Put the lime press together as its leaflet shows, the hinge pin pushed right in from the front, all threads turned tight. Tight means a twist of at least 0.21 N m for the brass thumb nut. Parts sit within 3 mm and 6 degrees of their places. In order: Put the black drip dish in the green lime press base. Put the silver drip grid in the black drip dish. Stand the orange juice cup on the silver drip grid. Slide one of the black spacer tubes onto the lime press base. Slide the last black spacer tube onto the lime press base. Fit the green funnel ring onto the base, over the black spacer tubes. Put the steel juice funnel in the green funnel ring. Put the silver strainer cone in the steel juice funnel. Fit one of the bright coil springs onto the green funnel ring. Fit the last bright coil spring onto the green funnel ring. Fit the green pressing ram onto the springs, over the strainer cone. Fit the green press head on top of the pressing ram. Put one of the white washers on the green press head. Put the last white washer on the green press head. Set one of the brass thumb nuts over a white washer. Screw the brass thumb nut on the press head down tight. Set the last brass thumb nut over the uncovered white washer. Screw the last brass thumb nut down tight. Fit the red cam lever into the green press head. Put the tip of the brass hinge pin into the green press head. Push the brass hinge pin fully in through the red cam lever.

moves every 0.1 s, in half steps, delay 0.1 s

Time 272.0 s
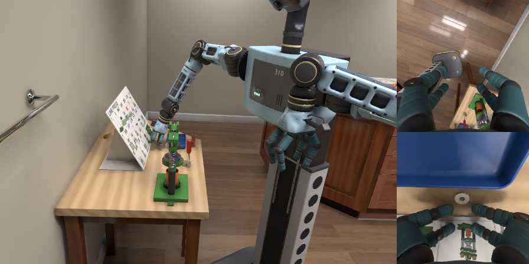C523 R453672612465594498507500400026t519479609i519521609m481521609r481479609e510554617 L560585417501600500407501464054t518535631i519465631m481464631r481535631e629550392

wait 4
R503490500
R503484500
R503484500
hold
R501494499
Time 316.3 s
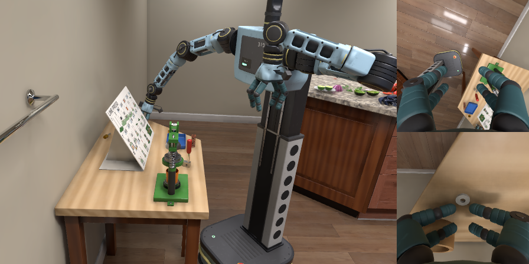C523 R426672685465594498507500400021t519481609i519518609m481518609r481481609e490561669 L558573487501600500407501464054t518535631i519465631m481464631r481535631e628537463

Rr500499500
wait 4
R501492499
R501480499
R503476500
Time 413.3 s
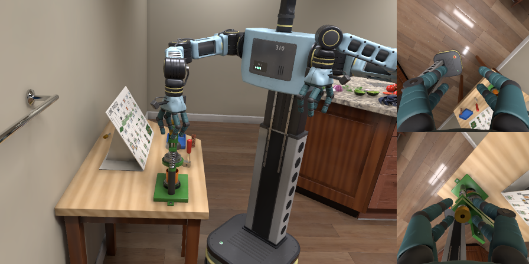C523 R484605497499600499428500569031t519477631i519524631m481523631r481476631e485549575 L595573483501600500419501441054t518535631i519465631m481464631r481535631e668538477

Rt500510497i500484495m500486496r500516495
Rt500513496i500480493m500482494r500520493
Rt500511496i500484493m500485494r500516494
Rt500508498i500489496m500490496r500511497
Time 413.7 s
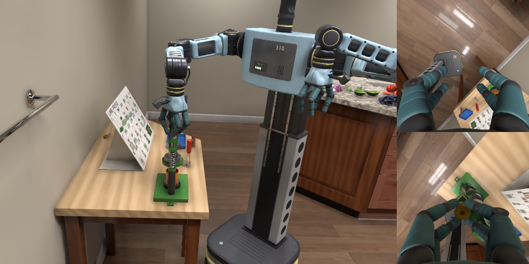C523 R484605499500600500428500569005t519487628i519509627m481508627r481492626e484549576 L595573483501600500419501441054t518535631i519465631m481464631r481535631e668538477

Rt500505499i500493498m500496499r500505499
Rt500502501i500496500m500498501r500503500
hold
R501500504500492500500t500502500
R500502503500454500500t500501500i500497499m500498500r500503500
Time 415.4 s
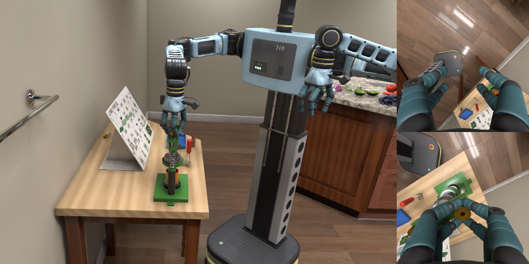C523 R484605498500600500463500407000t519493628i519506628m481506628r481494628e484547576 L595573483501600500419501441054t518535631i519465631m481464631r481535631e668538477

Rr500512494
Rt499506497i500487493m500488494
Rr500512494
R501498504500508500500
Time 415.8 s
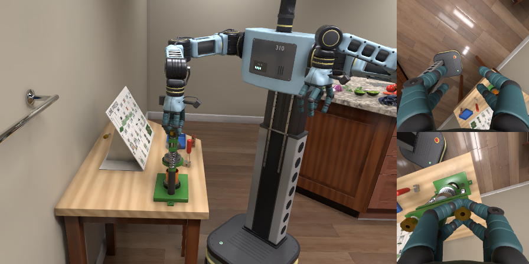C523 R484605498500600500475500403000t519495628i519505628m481505628r481495628e484547575 L595573483501600500419501441054t518535631i519465631m481464631r481535631e668538477

R501498504500546500500
R501498504500590500500
R501498504500626500500
R501498504500644500500
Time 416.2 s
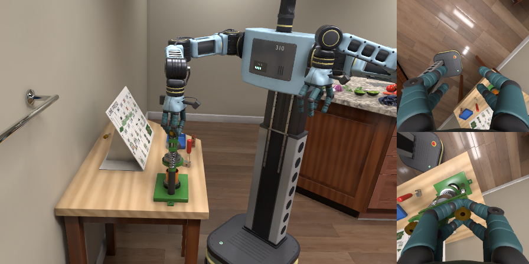C523 R484605498500600500458500409000t519495628i519505628m481505628r481495628e484547575 L595573483501600500419501441054t518535631i519465631m481464631r481535631e668538477

R501498504500650500500
R501498504499652501500
R501498504499652501500
R501498504499652501500
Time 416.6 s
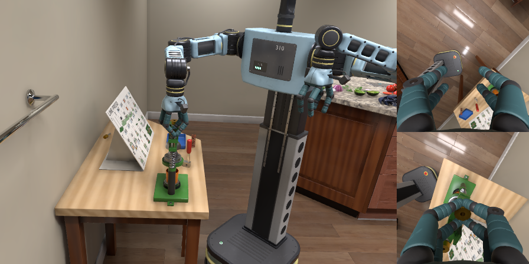C523 R484605498500600500407500464000t519495628i519505628m481505628r481495628e484548575 L595573483501600500419501441054t518535631i519465631m481464631r481535631e668538477

R501498504500652500500
R501498504500652500500
R501498504500652500500
R501498504499650501500
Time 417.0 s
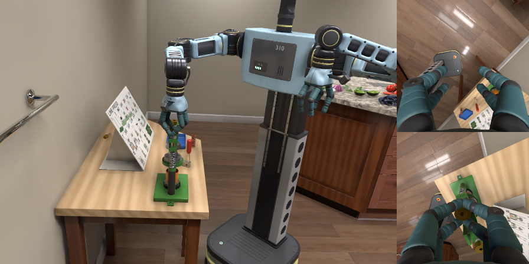C523 R484605498500600500410500544000t519495628i519505628m481505628r481495628e484548575 L595573483501600500419501441054t518535631i519465631m481464631r481535631e668538477

R501498504499650501500
R500498503499650501500
R500498503500652500500
R500498503500652500500
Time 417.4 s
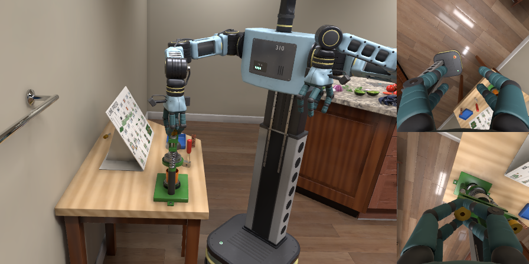C523 R484605498500600500469500595000t519495628i519505628m481505628r481495628e484549575 L595573483501600500419501441054t518535631i519465631m481464631r481535631e668538477

R500498503500652500500
R500500503500650500500
R500500503500650500500
R501500504500650500500
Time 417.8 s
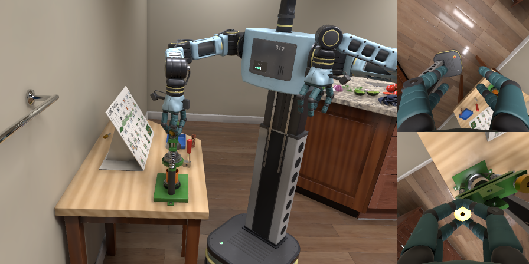C523 R484605498500600500548500588000t519495628i519505628m481505628r481495628e484550575 L595573483501600500419501441054t518535631i519465631m481464631r481535631e668538477

R501498504500652500500
R501498504500652500500
R498498504500652500500
R498498504500650500500
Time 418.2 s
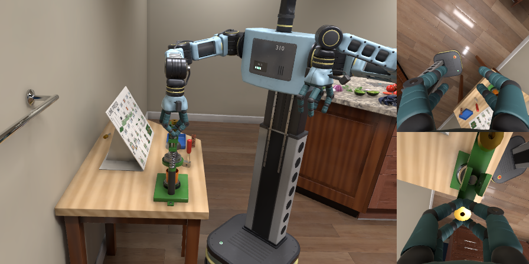C523 R484605498500600500597500525000t519495628i519505628m481505628r481495628e485551575 L595573483501600500419501441054t518535631i519465631m481464631r481535631e668538477

R500498506500650500500
R501498504500650500500t499506498i500487494
R501500504500652500500t499502500i500492497m500494497r500507497e507514496
R501498504500644500500t499495502i500503501m500503501r500497501
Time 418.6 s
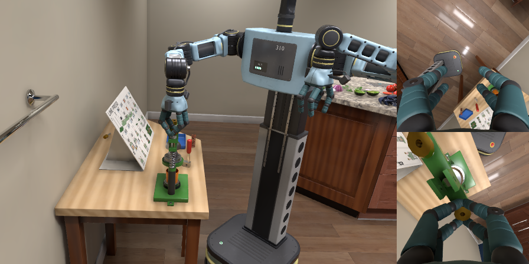C523 R484605498500600500585500447000t519495628i519505628m481505628r481495628e485552575 L595573483501600500419501441054t518535631i519465631m481464631r481535631e668538477

R500498506499606501500t499491502i500509502m500510502r500491502
R500500506499562501500t500490502i500510502m500510503r500490503
R501498504t500492502i500510502m500510503r500490503
Rt500497501i500507501
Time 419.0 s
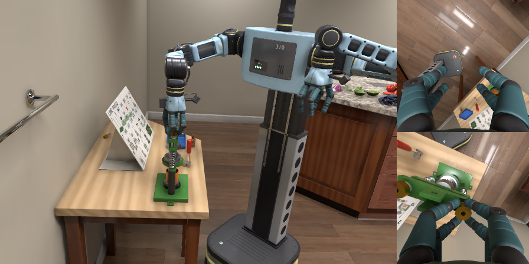C523 R484605498500600500537500407009t518487630i519512630m481512630r481488630e485554575 L595573483501600500419501441054t518535631i519465631m481464631r481535631e668537478

Ri500503500m500502500r500499500
Rt500501500i500499500m500499500
R500500503500492500500
R500500503500450500500
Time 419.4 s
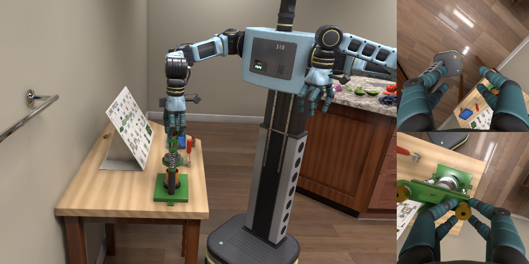C523 R484605498500600500533500406018t519484631i519517631m481517631r481483631e485554575 L595573483501600500419501441054t518535631i519465631m481464631r481535631e668537478

R500500503500402500500
R500498503500362500500
R500498503500344500500
R500498503500338500500
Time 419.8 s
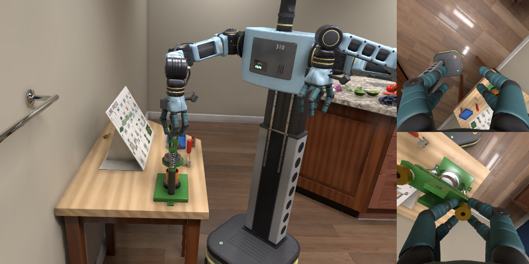C523 R484605498500600500567500426015t519484631i519516631m481516632r481484631e485553575 L595573483501600500419501441054t518535631i519465631m481464631r481535631e668537478

R501498504500336500500
R501500504500334500500
R500498503500334500500
R500498503500334500500
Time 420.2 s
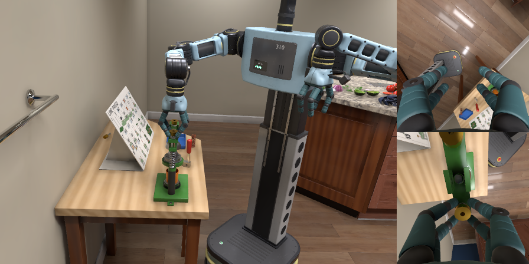C523 R484605498500600500600500504015t519484631i519516631m481516632r481484631e485552576 L595573483501600500419501441054t518535631i519465631m481464631r481535631e668537478

R500498503500334500500
R500500503500334500500
R500500506500336500500
R501500504500336500500
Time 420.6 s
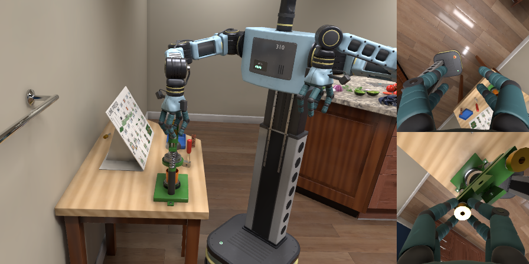C523 R484605498500600500560500580015t519484631i519516631m481516632r481484631e485550575 L595573483501600500419501441054t518535631i519465631m481464631r481535631e668537478

R500498503499336501500
R500498503499334501500
R500498503500334500500
R500500503500334500500
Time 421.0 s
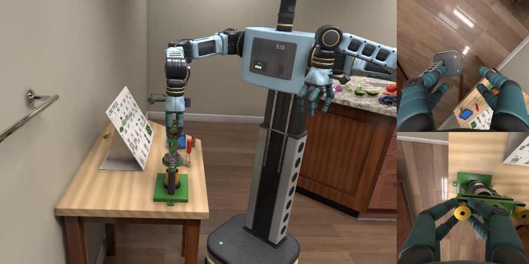C523 R484605498500600500476500597015t519484631i519516631m481516632r481484631e484549575 L595573483501600500419501441054t518535631i519465631m481464631r481535631e668537478

R500500503500334500500
R498500504500334500500
R500498506500334500500
R501498504500334500500
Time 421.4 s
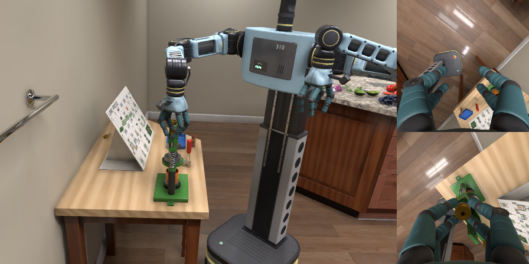C523 R484605498500600500409500542015t519484631i519516631m481516632r481484631e484548575 L595573483501600500419501441054t518535631i519465631m481464631r481535631e668537478

R500498503500334500500
R500498503500336500500
R500500503500336500500t500506500i500495500m500494500r500505500
R500500503501336499500
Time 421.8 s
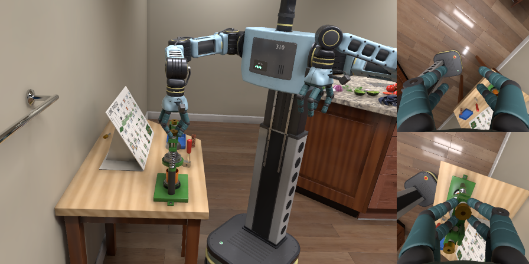C523 R484605498499600500410499456015t519484631i519516631m481516632r481484631e484547575 L595573483501600500419501441054t518535631i519465631m481464631r481535631e668537478

R500498503501342499500t500506500i500495500m500494500r500505500
R500498503500384500500t500506500m500494500r500505500
R501498504500432500500t500501499i500498499m500498499r500501499
Rt500506497i500491496m500491496r500509496
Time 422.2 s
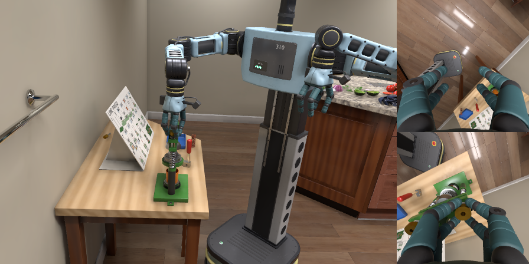C523 R484605498500600500472500404004t519492631i519511632m481509632r481489631e484546575 L595573483501600500419501441054t518535631i519465631m481464631r481535631e668537478

R501498504500490500500t500510495i500484493m500485492r500515493
Rm500485493
hold
hold
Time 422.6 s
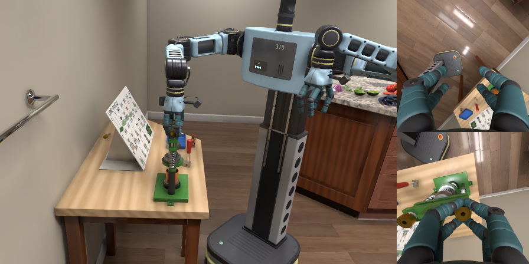C523 R484606498500600500484500401000t519496629i519507630m481506630r481493630e484546575 L595573483501600500419501441054t518535631i519465631m481464631r481535631e668537478

R501496504500546500500t499505498
R501496504500592500500i500487494r500512494
R501498504500630500500t499507497i500486493m500484492r500514494
R501498504499646499500t499508496i500484492m500483491r500515493
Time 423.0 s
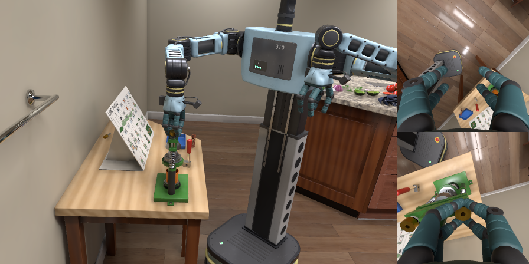C523 R484606498500600500468500405000t520497629i519506630m481506630r481494629e484547575 L595573483501600500419501441054t518535631i519465631m481464631r481535631e668537478

R501496504499652499500t499509496m500482491r500516492
R501496504499654501500i500484492
R501496504500654500500
R501496504500654500500
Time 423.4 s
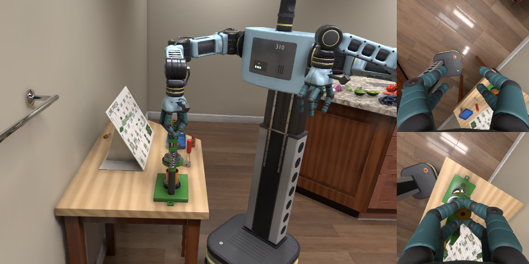C523 R484606498500600500410500457000t520498629i519506630m481505630r481495630e484547575 L595573483501600500419501441054t518535631i519465631m481464631r481535631e668537478

R501496504500654500500
R500496506499654501500
R501496504499654501500t499509495i500483491m500483490
R501496504499654501500
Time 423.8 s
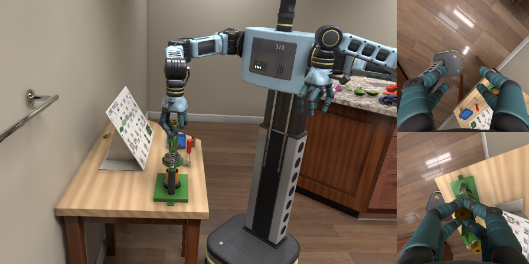C523 R484606498500600500407500537000t520498629i519506630m481504630r481495630e484548575 L595573483501600500419501441054t518535631i519465631m481464631r481535631e668537478

R501496504500654500500
R501496504500654500500
R501496504500654500500
R501496504500654500500
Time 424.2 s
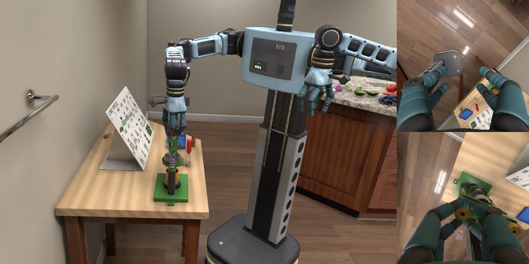C523 R484606498500600500464500593000t520498629i519505630m481504630r481495630e484549575 L595573483501600500419501441054t518535631i519465631m481464631r481535631e668537478

R501496504500654500500
R501496504500652500500
R501496504500654500500
R501496504500654500500
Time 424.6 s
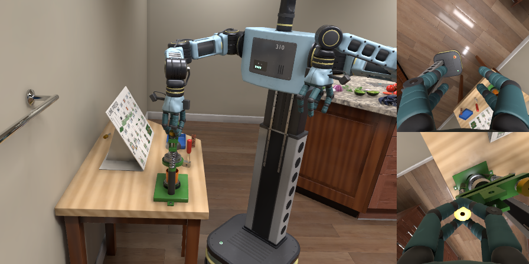C523 R484606498500600500544500590000t520498629i519505630m481504630r481495630e484550576 L595573483501600500419501441054t518535631i519465631m481464631r481535631e668537478

R501496504500654500500e506516495
R500496506500654500500
R500496506500654500500
R500496506500654500500
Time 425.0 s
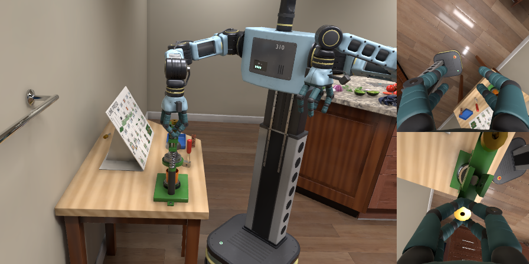C523 R484606498500600500596500528000t520498629i519505630m481504630r481495630e485552576 L595573483501600500419501441054t518535631i519465631m481464631r481535631e668537478

R500496506500654500500
R500496506500654500500
R500496506500654500500t499503498i500490495m500490494r500510495
R500496506500646500500t499494501i500501499m500502499r500499499
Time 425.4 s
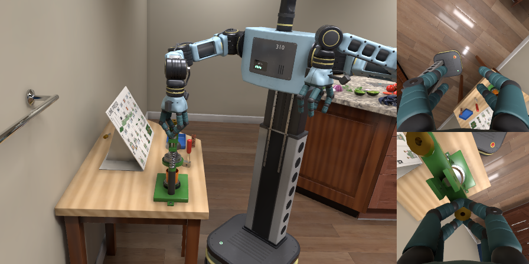C523 R484606498500600500586500449000t520498629i519505630m481504630r481495630e485553576 L595573483501600500419501441054t518535631i519465631m481464631r481535631e668537478

R501496504500608500500t499488502i500509501m500510501r500491501
R501496504t499488502i500510501m500510501r500489502
Rt499489501i500510501m500510500r500489501
Rt499496500i500508501m500507500r500492501
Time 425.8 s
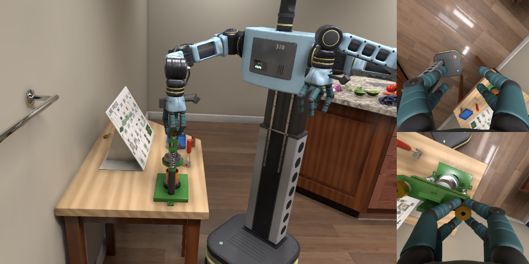C523 R484605498500600500537500407008t519487631i519511631m481512631r481489630e486554575 L595573483501600500419501441054t518535631i519465631m481464631r481535631e668537478

Ri500503500m500502500r500498500
Rt500501500i500499500m500499500r500501500
R500498503500492500500r500502500
R500498506500452500500
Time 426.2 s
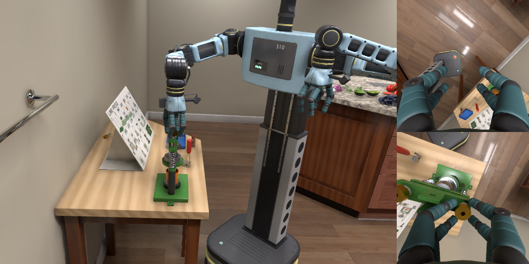C523 R484605498500600500534500406018t518483631i519517631m481517631r481483631e486554575 L595573483501600500419501441054t518535631i519465631m481464631r481535631e668537478

R500498506500404500500
R500500503500364500500
R500500503500344500500
R500500503500338500500
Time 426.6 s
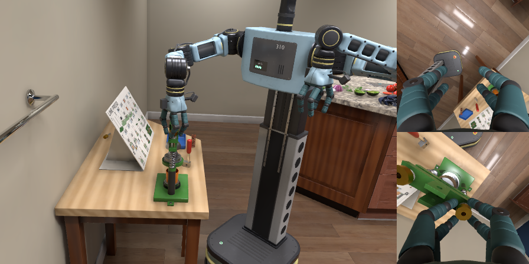C523 R484605499500600500567500426016t518484631i519516631m481516631r481484631e485554575 L595573483501600500419501441054t518535631i519465631m481464631r481535631e668537478

R500498503500336500500
R501498504500334500500
R500498503500334500500
R500498503500334500500
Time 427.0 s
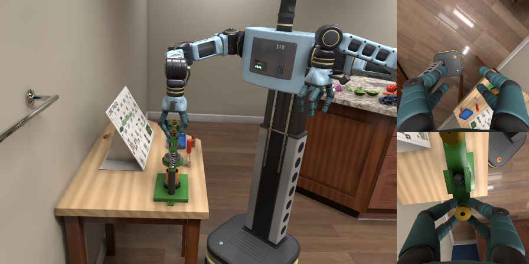C523 R484605498500600500600500504016t518484631i519516631m481516631r481484631e485552575 L595573483501600500419501441054t518535631i519465631m481464631r481535631e668537478

R500498503500334500500
R500500503500334500500
R500500503500336500500
R501500504500336500500
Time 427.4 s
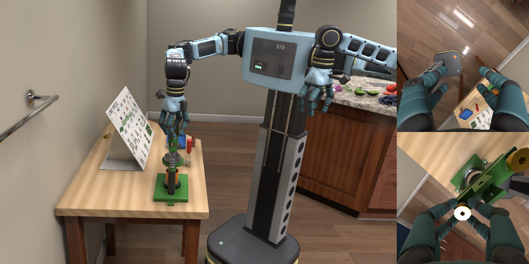C523 R484605498500600500560500580016t518484631i519516631m481516631r481484631e485550575 L595573483501600500419501441054t518535631i519465631m481464631r481535631e668537478

R501498504500336500500
R500498503500334500500
R500498503500334500500
R500500503499334499500
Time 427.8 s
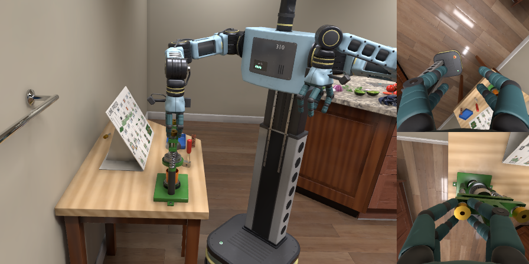C523 R484605498500600500476500597016t518484631i519516631m481516631r481484631e485549575 L595573483501600500419501441054t518535631i519465631m481464631r481535631e668537478

R500498503499336499500
R498498504500336500500
R498498504500336500500
R500500503500334500500
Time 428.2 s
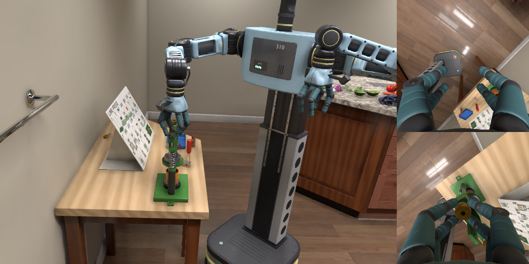C523 R484605498500600500410500543016t518484631i519516631m481516631r481484631e484548575 L595573483501600500419501441054t518535631i519465631m481464631r481535631e668537478

R501500504500334500500
R501500504500334500500
R501500504500336500500t500505500i500495500m500496500r500505500
R500498503500336500500
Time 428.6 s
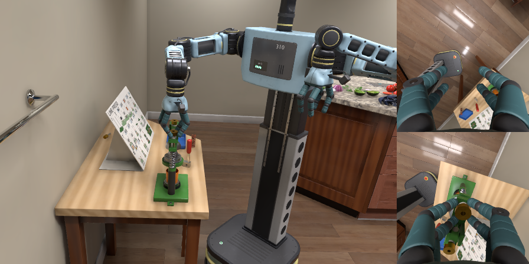C523 R484606498500600500410499456016t518484631i519516631m481516631r481484631e484547575 L595573483501600500419501441054t518535631i519465631m481464631r481535631e668537478

R500498503500344500500t500505500i500495500m500496500r500505500
R500498503500384500500t500505500i500499500m500496500r500505500
R500498503501432499500t500505500m500496500r500501500
Rt500505500m500496500
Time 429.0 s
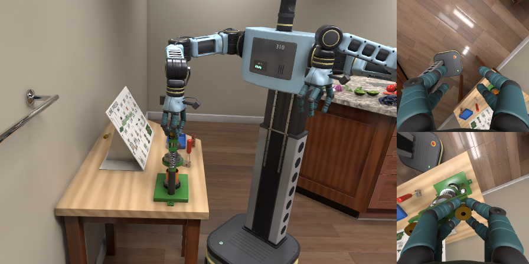C523 R484606498500600499471499404006t518490631i519512631m481511631r481489631e484547576 L595573483501600500419501441054t518535631i519465631m481464631r481535631e668537478

R500500503500490500500t500504500m500495500
Rm500495500r500499500
Rt500503499i500496499m500497499r500504499
Rt500508496i500488495m500489495r500512495
